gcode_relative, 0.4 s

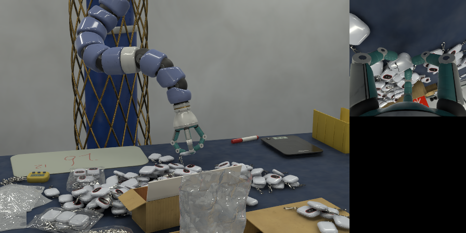R 480 -346 809, 30 -7 -95, 95 -2 30, 34, tips 0 -32 133, 15 9 129, -22 14 132. Camera 1153 -1696 1323, -47 85 -25, 87 49 1

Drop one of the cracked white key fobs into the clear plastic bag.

G91 G1 X-0.5 Y2.0 Z20.7 A0.0 B0.0 C0.0 S19.4
